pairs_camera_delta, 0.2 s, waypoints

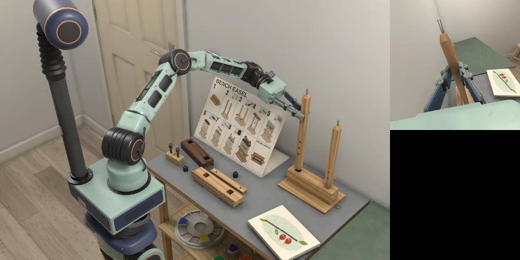R 397 -62 1783, 66 60 -45, -74 42 -53, 22. Base. Camera 1350, -4 -81 -58

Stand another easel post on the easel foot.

position x=+1 y=+9 z=+6 rotation rx=-0.3 ry=+0.0 rz=+0.0 grip=-22 | base forward=+0 left=+0 turn_left=+0.0
